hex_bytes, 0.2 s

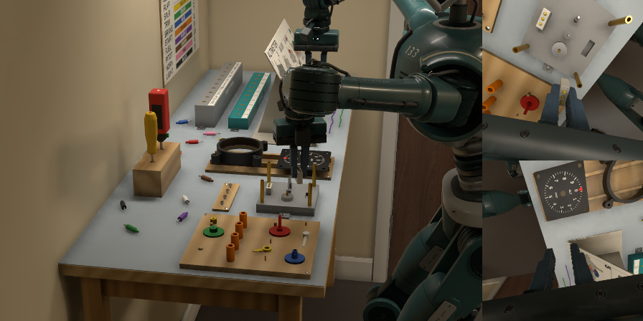R 190 594 2005, 1 100 1, -99 1 17, 24. L 126 709 1653, 1 100 -1, 99 -1 14, 11. Base. Camera 809, 0 38 92, 100 1 0

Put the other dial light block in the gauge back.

800800800800800800C8F9938F38A7801803A0DFFF800800800
